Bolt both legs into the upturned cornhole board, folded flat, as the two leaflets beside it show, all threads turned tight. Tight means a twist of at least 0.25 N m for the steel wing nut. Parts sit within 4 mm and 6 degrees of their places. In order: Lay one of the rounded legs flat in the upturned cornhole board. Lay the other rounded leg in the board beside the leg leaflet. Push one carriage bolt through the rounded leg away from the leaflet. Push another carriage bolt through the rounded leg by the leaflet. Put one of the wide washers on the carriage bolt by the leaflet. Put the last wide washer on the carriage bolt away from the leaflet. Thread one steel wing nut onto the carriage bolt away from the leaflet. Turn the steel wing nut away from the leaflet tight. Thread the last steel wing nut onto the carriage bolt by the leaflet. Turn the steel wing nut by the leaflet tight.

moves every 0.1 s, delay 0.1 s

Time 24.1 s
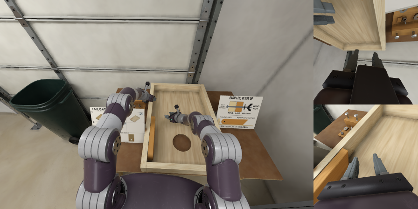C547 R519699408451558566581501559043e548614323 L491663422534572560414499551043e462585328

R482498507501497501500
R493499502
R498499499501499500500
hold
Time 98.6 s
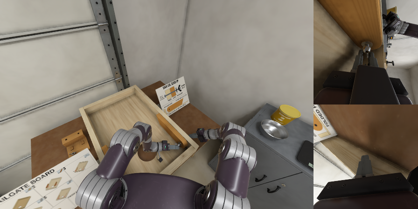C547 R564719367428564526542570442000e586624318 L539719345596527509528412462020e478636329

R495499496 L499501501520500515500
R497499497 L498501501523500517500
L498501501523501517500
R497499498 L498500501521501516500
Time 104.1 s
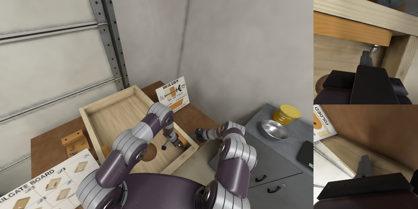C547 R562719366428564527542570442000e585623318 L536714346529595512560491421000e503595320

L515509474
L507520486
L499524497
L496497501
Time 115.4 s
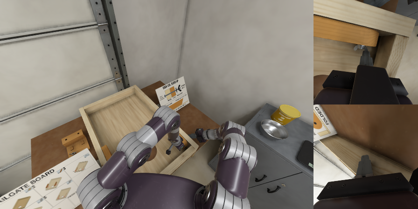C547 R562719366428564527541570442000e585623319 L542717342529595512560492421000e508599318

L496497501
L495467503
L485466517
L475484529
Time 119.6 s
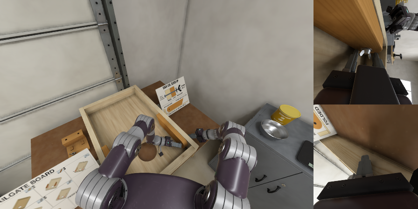C547 R562719366428564527542570442000e585623319 L542719347592539496533417455045e482630336

hold
hold
hold
L499500499503500502500
L499500499506500505500
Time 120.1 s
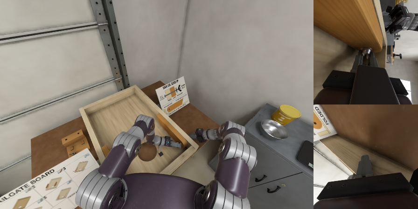C547 R562719366428564527542570442000e585623319 L542719348592539496533417455020e482629336

L499501500510500508500
L499501500513500510500
L499501500514500511500
L499501500514500511500
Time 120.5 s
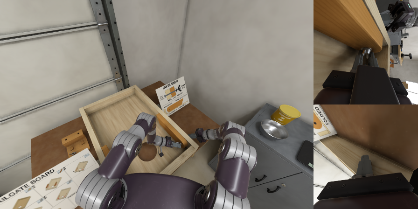C547 R562719366428564527541570442000e585623319 L541719348587549503542429443021e486622335

L499501500515500511500
L498501500515500511500
L498501500514500511500
L498501500514500512500
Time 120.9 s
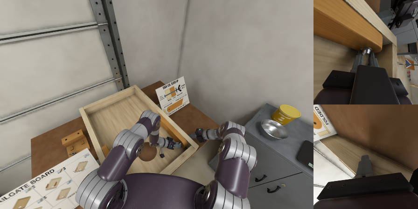C547 R562719366428564527541570442000e585623319 L541719348580559514551448431022e491617332

R499499499500500500500 L499498499497500497500
hold
hold
R499499498
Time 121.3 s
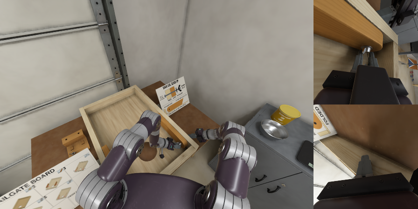C547 R562719366428564527542570442000e586623319 L541720347580558512549446432020e490618333

L501497502502499500500
L501497502503499500500
L501497502504499502500
L501498502505500503500
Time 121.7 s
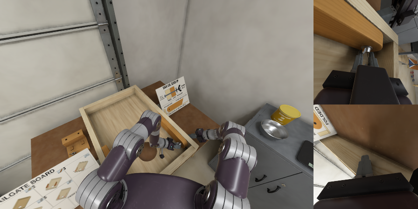C547 R562719366428564527541570442000e586623319 L541720347579559514551448431020e491617332

L501498502506500503500
L501498502506500503500
hold
hold
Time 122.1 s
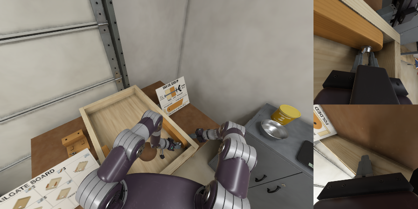C547 R562719366428564527541570442000e586623319 L541720347577562517553454428021e492616331

L499499499500500500500
hold
hold
hold
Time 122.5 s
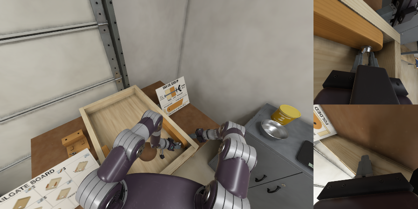C547 R562719366428564527541570442000e585623319 L541720347577562517552454428021e492616331

hold
R504495502 L500498501502499500510
R510489505 L501498502
R515479506 L501498501502500501500
R515471508502499499500
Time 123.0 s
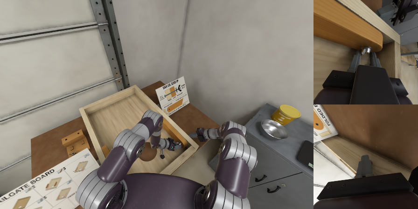C547 R565716367428564527541570442000e587620318 L541719348577561518553455428031e493616331

R505471512509495495500
R492473519517492491500 L498499499
R481475524523489488500 L494499496
R476478525525487486500 L489497493499500499500
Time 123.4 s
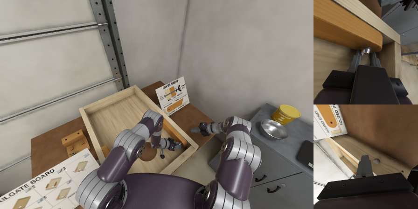C547 R565704375432566533553575460000e583609320 L541719348577562519553456428031e492615331

R480482519521490488500 L486490491
R486487513515493491500 L485481491499499499500
R492493506 L487470492
R497497501502499499500 L490462492500501500500
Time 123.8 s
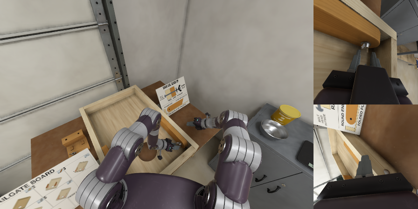C547 R558697383438566542569572489000e578603320 L535714344577561518553454429031e489607332

L490461486502505501500
L490465478504509502500
L490471465507515504500
L489476454510520506500
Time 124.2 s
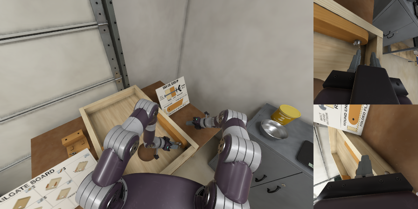C547 R558697383438566542569572490000e577603320 L531698337577563515548460422031e486591329

L488478450511522506500
L489481453511522505500
L491486463508517503500
L494491475505511502500
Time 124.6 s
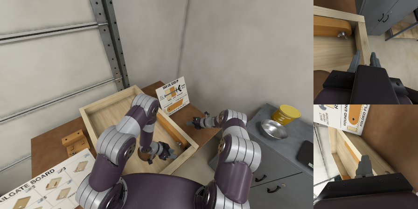C547 R558697383438566542569572490000e577603321 L526689317573568502524478406031e487581323

L497495488502506501500
hold
L499500498500501500500
hold
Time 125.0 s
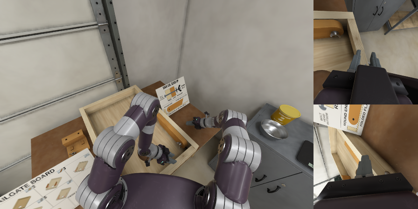C547 R558697383438566542569572490000e577603321 L525688313572569499517481403031e487580322

hold
hold
L499499499 B501500504
B502501511
B502502519
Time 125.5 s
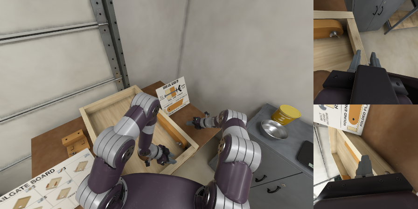C547 R558697383438566542569572490000e577603321 L525688313572569499517481403031e487580322

B503503527
B505504534
B506504541
B507505548
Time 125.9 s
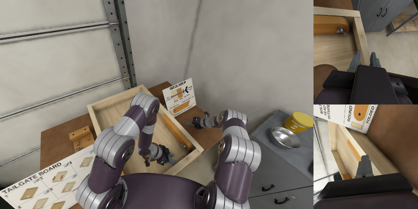C547 R558697383438566542569572490000e576603323 L524688313572569499517481403031e485580322

B508506554
B508507560
B508507564
B509507569
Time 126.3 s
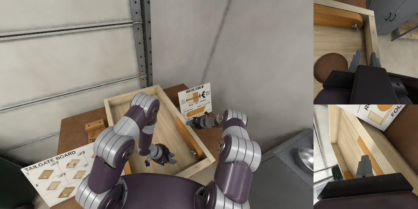C547 R558697383438566542569572490000e577603320 L524688312572569499517481403031e487580322

B510508574
B511508576
B511509578
B511509580
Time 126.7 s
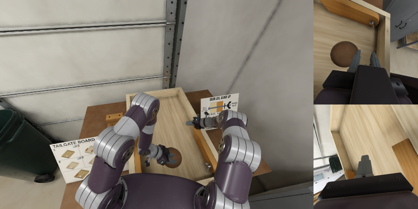C547 R558697383438566542569572490000e577603321 L525688312572569499517481403031e487580322

B511509581
B511509582
B511509581
B510509578
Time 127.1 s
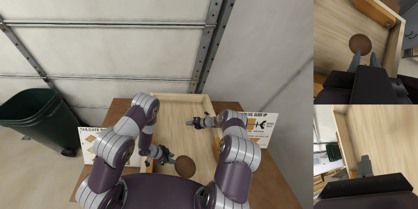C547 R558697383438566542569572490000e575603323 L525688312572569499517481403031e484580322

B510509577
B510508574
B509507569
B509507565
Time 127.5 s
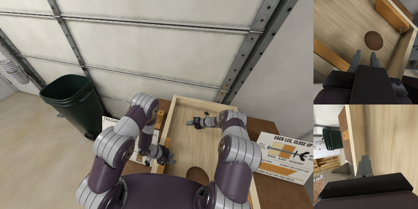C547 R558697383438566542569572490000e575603323 L525688312572569499517481403031e485580322

B509507560
B508506554
B506505548
B505504543
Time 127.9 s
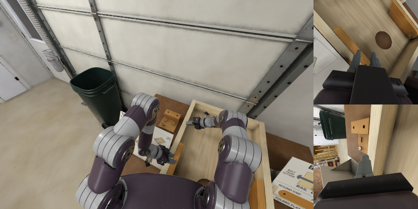C547 R558697383438566542569572490000e576603322 L525688312572569499517481403031e486580321

B505503535
B504503527
B503502520
B502501512
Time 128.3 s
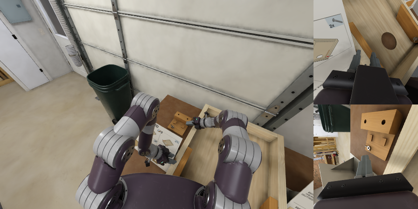C547 R558697383438566542569572490000e577603321 L525688312572569499517481403031e487580322

hold
hold
R499499499501500499510
R496502500503498497508
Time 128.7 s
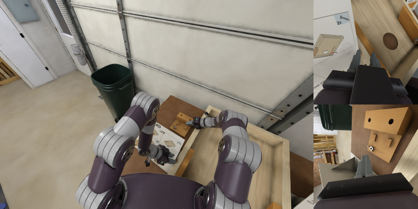C547 R558697383438566542569572490003e577603321 L525688312572569499517481403031e487580322

R492506502507495493511
R486513505514490487500
R481518508519486481512
R478521508522484476500
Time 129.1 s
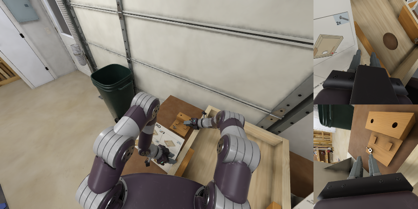C547 R555700385442568545577564504021e574605321 L525688312572569499517481403031e487580322

R477522508523483474500
R478521508520483473500
R481519507517484475500
R486513505513488481500
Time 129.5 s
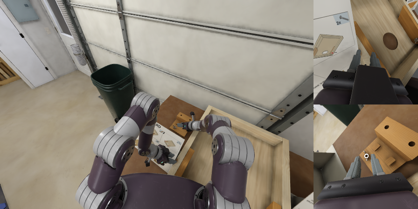C547 R545710389455571554588524541032e563611320 L525688312572569499517481403031e487580322

R491508502509493488500
R495503500504497494500
hold
hold
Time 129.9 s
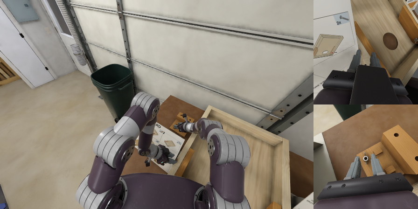C547 R541715391463572558584500554032e557616318 L525688312572569499517481403031e487580322

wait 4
R499499500
hold
hold
hold
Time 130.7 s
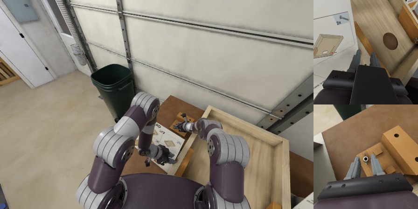C547 R541715391463572558585500553032e557616318 L525688312572569499517481403031e487580322

R498502500500501500500
R497507502500503500500
R494513505500506500500
R492517507501508500500
R493518507501506500500
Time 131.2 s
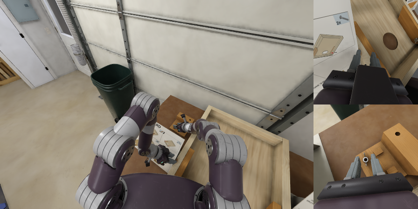C547 R540718393465572560587501549032e555620318 L525688312572569499517481403031e487580322

R495515505500504500500
R497510503
R498505502501501500477
R499502500
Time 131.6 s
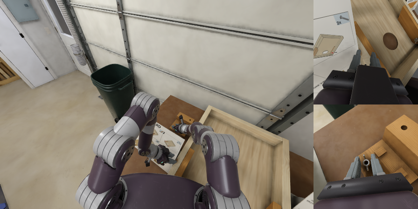C547 R537725396469572562590501543032e552629318 L525688312572569499517481403031e488580322

hold
hold
R499498499
R499494498
R500488497
